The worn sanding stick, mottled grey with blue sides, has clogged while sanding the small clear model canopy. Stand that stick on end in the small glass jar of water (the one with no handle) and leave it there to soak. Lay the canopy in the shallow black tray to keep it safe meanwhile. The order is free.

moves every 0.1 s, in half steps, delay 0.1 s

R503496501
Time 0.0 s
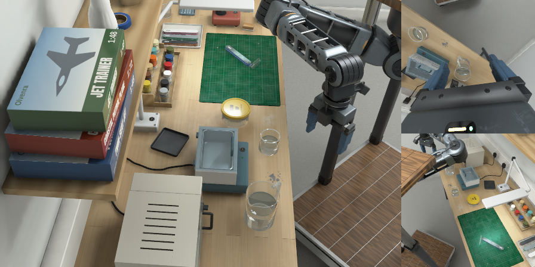C545 R580740482500600499565499424094e552694567

R503498501
hold
Re497496499
Re496492500
Re496488500
R501500502e496488500
Re496488500
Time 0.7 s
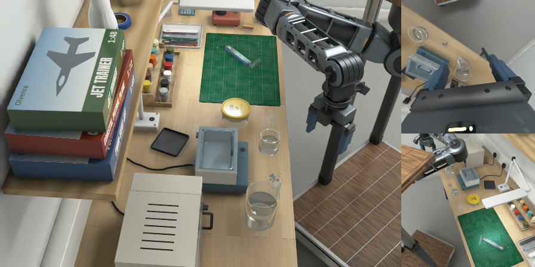C545 R580740482500600499565500424094e551692567

Re496486500
Re496484500
Re495484498
R503498501e493484499
Re493482499
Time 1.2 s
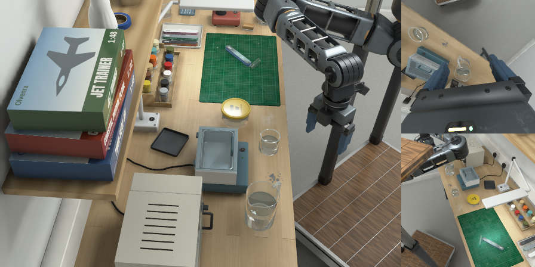C545 R579740482500600499565500424094e550688567

Re495480498
Re495482498
R503496501e496482500
Re496484500
Re496484500
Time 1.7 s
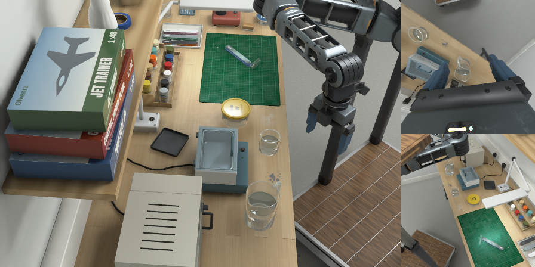C545 R579740482500600499565499424094e548682567

Re497484497
Re497484499
R503496501e497488499
Re498488501
Re499490498
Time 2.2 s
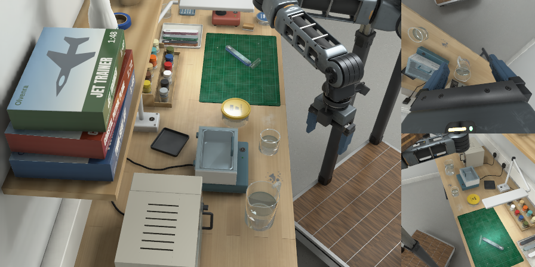C545 R580740482500600499565499424094e548679567

R501496502
Re500498500
hold
hold
R499500518500494500460
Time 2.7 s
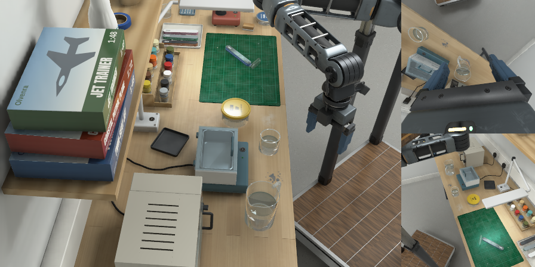C545 R579740482500600499565499424094e548678567

R493504538502488499460
R486510566505480496460
R481514588506474495500
R477516605508470494460e529506601
R477516609508466494468e536500604
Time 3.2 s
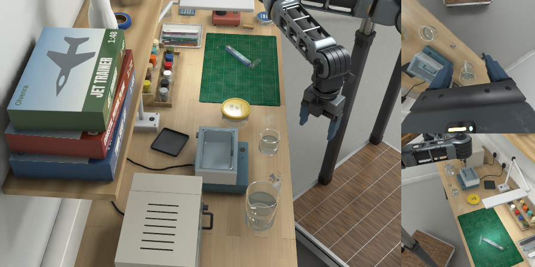C545 R576743498502600503576500435071e550680580

R476518612510466493500
R477520614510468493500
R476522612511468495500
R478526611511468495500e553498582
R480530610513468494500
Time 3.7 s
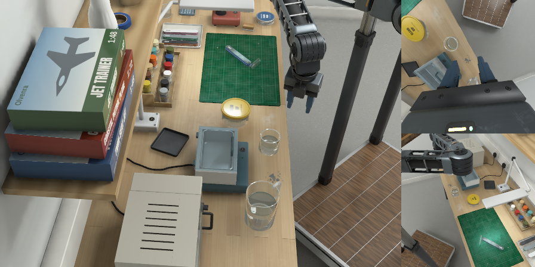C545 R569750527506599513592500461044e562682607

R482532609514470496500
R482536609513470499500
R482538609513470499500
R483540607513472499500e554488550
R484542604513472500500e550488543
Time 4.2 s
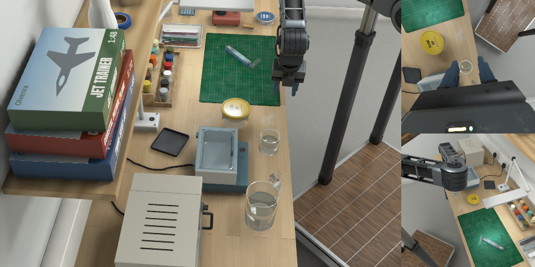C545 R562761559503596526600499491044e580681629

R485542606513472500500
R485542606512474501500
R485544606512476501500
R486544603512476501500
R486544603512474503500
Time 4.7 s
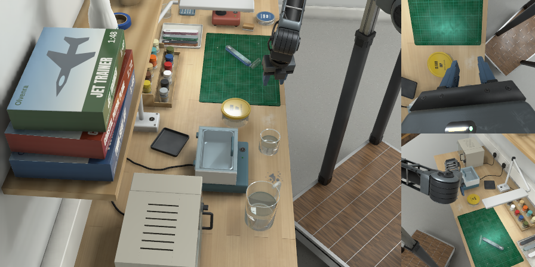C545 R558773585496593536599499512044e592680638

R486542605512476503500
R485540606511478504500e546492523
R485540606511478504500e542492520
R485538606511478504500
R484536604510478507500e555520523
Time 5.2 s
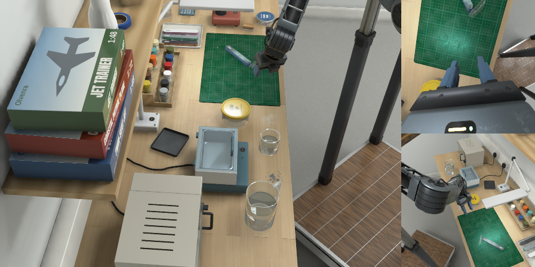C545 R553785613486589543594499533044e604679644

R482534605510478507500e571538529
R483532607509478505500e579550530
R481528608510480507500
R479524608508482507500
R479522604508482507500
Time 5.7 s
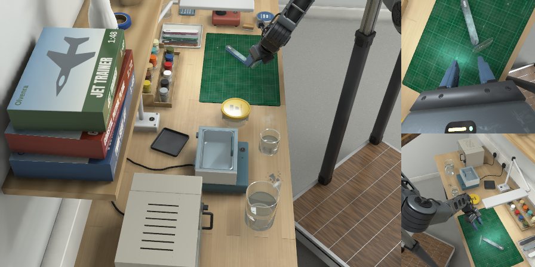C545 R548794641473584547586499550044e620687651

R481518594508484507500
R486512570507490506500
R488506545504494505500e500500500
R494500520e493494499
R499498507e497498499
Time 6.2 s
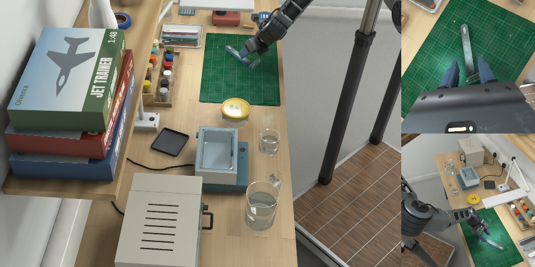C545 R543799661465580549581500559044e624688652

hold
hold
hold
R502496499
R502494499
R504492498
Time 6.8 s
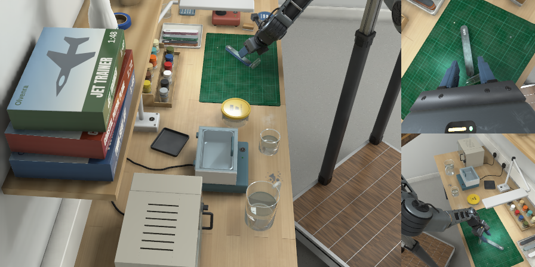C545 R543799661464580549581500559044e624688652

hold
hold
hold
R500508504500500500497
R495520509501500502497
R492532510e504546498
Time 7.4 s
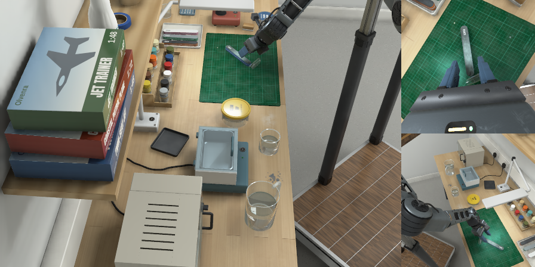C545 R543799661465580549581500559044e624688652

R492536512e501548497
R496528511e505542498
R498516505501500502497e508532499
R501504502e506516499
R503500501500500500497e500504500
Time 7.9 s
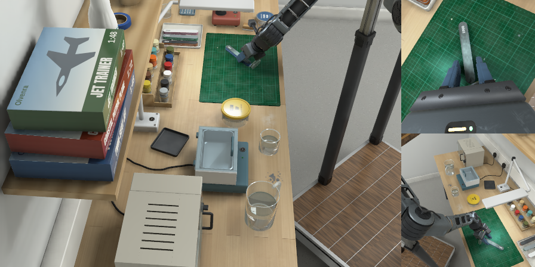C545 R541807664464579549581500559038e625698651

R503496501
R502496499500500500497
hold
R502496499500500500497
hold
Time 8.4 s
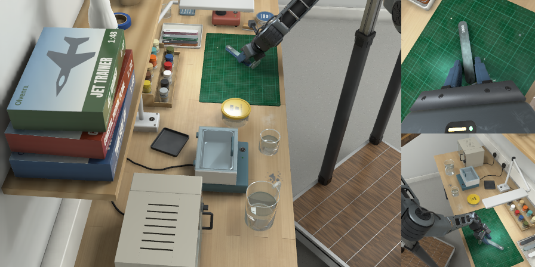C545 R541807664464579549581500559032e625698651

R503496501500500500497
hold
R503496501500500500497
hold
R502496499501500502497
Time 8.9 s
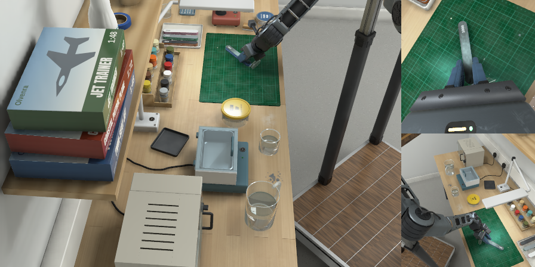C545 R541807664464580549581500559023e625698651

hold
R502498499500500500497
hold
R502498499500500500497
R502496499500500500497
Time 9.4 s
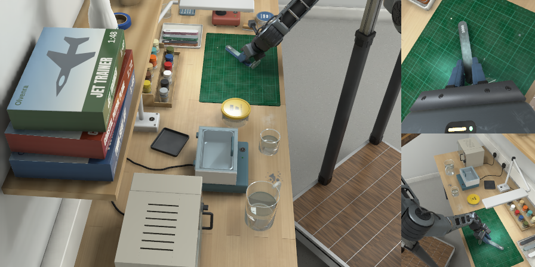C545 R541807664464579549581500559021e625698651

R502496499500500500497
R501496502500500500497
R501498502500500500497
R503496501501500502497
hold
R502498499500500500497
R502498499500500500497
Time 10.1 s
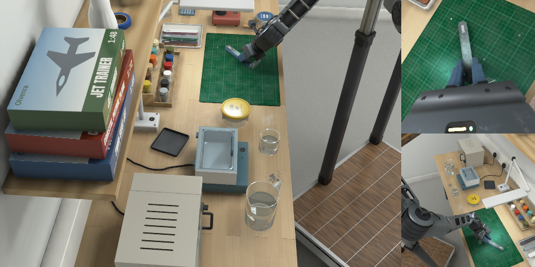C545 R541807664464579549581500559021e625698651

hold
hold
R501486497500500500497e491482500
R501472493499500498497e489470501
R499456474497498497497e499468503
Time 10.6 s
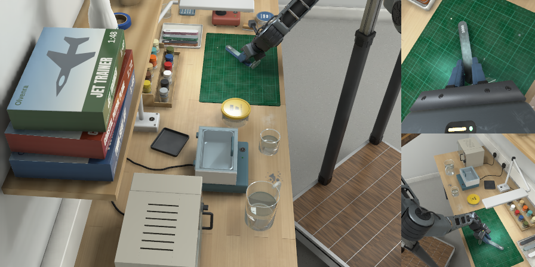C545 R541806664464579549581500559021e624695651

R500450447494494496497e506468504
R500450423493490494497e501468502
R504462402490488492497e494474501
R508466391487486491497e493484499
R512470387486484489500e490486498
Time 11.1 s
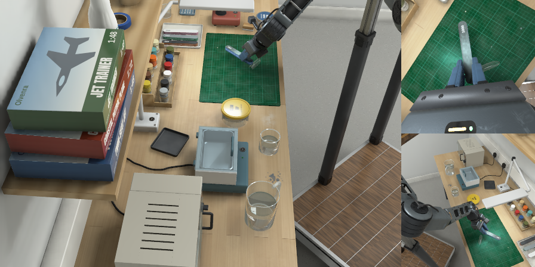C545 R541796648465583542577500564021e624689652

R517466387488482488497
R520470385487482486500
R524468388484482485497
R527466391484480483500
R532466391485478481500
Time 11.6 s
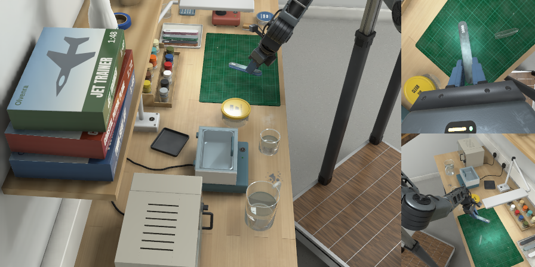C545 R545788618469591527566500575021e619682650

R534466392486478478500
R538464390486476478497
R539462392486476478497
R541464391485476476497
R541464393486476474497
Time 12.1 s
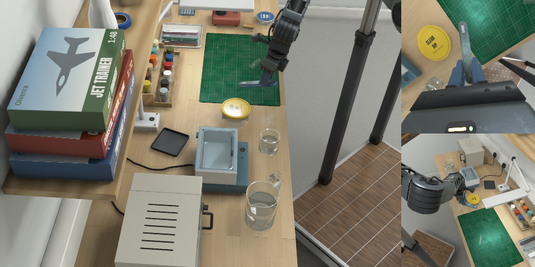C545 R554779589483598510548499588021e607673645

R541464393488474473497
R537464393490474474497
R534468392490474474497
R532472391492474473497
R528480397494476472497
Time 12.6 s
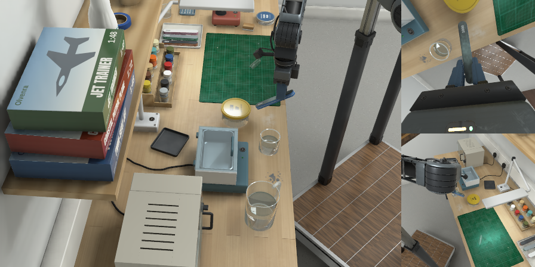C545 R564771561506600499526500596021e590669635

R522486409495478474497
R515492436495484480497
R510496460498490486497e465514466
R505498482e482506480
R502498495499498498500e494504492
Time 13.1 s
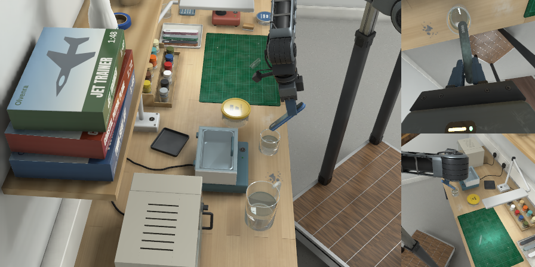C545 R569768541527596498509500600021e573674621

hold
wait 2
R503498501
hold
R503500503
hold
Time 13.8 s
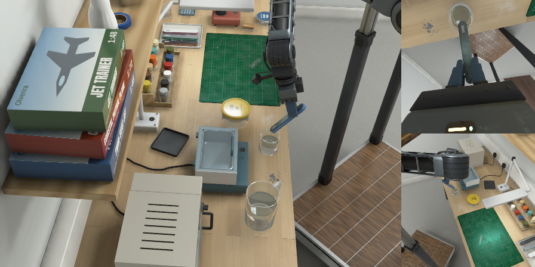C545 R569769540528596498508500600021e573674621

hold
R500496500
hold
R500504500
R495518498
R488538497
